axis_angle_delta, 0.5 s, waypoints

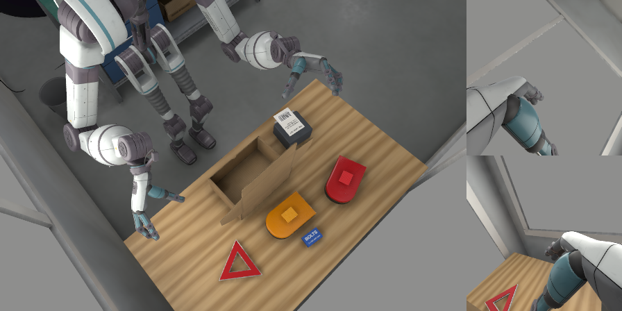R 601 -460 233, 70 12 -71, 18 -98 0, 119, tips 21 -14 152, 30 130 154, 6 130 155. L 713 82 462, 51 -85 10, -76 -50 -42, 119, tips 21 14 152, 30 -130 154, 6 -130 154. Base. Camera 960 -443 1287, -30 25 -92, 73 68 -5

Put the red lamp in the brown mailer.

right position: -0.1 0.1 0.1; rotation: -0.64 -0.68 -0.35 0.1; thumb: 0.0 0.0 0.0; index: 0.0 0.0 0.0; middle: 0.0 0.0 0.0
left position: -0.1 0.1 0.1; thumb: 0.0 0.0 0.0
base: 2.6 -3.1 -4.0
